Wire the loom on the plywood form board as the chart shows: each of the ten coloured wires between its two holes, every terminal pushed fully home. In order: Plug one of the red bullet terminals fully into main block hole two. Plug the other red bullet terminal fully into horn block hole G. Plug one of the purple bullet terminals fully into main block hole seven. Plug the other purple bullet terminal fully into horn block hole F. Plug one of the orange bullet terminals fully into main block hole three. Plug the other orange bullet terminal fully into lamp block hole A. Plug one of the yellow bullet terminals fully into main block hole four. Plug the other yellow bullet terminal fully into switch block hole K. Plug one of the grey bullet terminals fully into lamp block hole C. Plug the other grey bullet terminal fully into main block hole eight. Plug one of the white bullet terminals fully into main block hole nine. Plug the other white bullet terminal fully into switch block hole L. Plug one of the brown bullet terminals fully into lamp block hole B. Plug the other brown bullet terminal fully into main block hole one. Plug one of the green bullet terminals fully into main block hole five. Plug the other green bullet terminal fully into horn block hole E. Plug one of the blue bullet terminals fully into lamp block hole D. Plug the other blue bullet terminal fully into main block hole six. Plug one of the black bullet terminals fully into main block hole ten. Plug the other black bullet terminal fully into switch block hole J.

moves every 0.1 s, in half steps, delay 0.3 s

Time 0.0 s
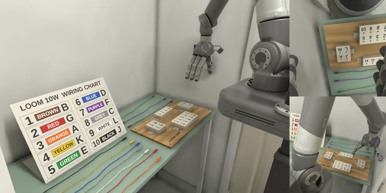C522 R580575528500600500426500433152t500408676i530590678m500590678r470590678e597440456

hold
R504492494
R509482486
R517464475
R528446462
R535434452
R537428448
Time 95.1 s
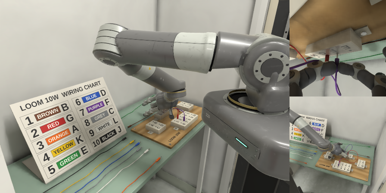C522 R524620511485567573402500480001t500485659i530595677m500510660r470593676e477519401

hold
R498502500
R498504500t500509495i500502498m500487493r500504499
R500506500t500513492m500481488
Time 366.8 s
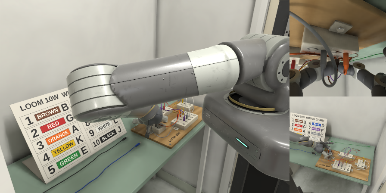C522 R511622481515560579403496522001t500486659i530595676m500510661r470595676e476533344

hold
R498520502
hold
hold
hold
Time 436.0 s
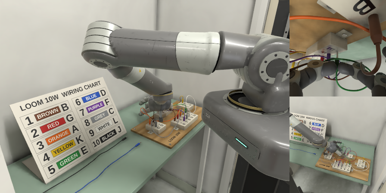C522 R519619506500565576400499501001t500486659i530594677m500510661r470594677e474517386

hold
hold
hold
R500502500t500509494i500503498m500486491r500503499
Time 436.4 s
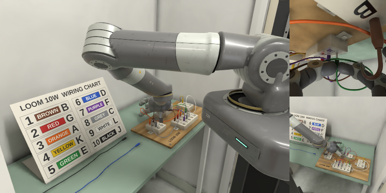C522 R519620506500565576400499501001t500486659i530594677m500510661r470594677e473518386

R500504500t500513492m500481487
R500506500t500514491i500502499m500478486r500501499
R500508500t500516489i500500501m500475482r500499500
R500508500t500519487i500499501m500472479
R500508500t500521486i500498501m500469476r500499500
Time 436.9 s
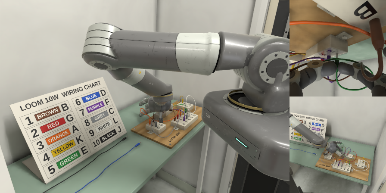C522 R519620505500565576400499501001t500486659i530596675m500510661r470597676e473518386

R500506500t500523483m500466472
R500508500t500525481m500463469
R498510502
R498510502
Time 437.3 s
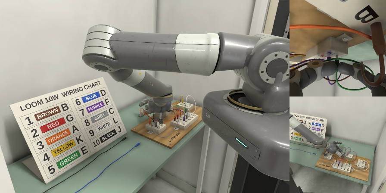C522 R519621505500565576400499501001t500486659i530595676m500510661r470595676e473519387

R498512500
R498514500498500500500
R498514502
R498514502
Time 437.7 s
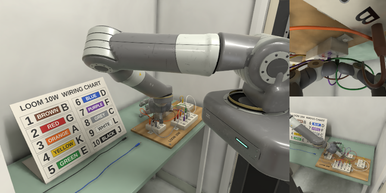C522 R519622506500565576400499501001t500486659i530595676m500510661r470595676e473520386

R498516502
R498518502
hold
R500504502
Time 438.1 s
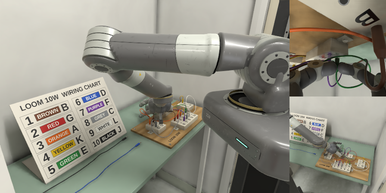C522 R519622505500565576400499501001t500486659i530595676m500510661r470595676e473520387

hold
hold
R500506502
R500508502
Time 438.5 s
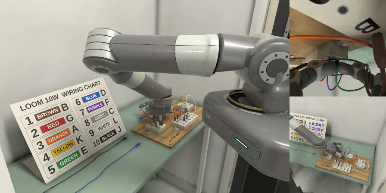C522 R519624505500566576400499501001t500486659i530595676m500510661r470595676e473521387

R500510502
hold
R500512502
R500514502
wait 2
R500508502t500523482i500503499m500466472r500503499
R498502500t500513490i500514492m500480486r500514493
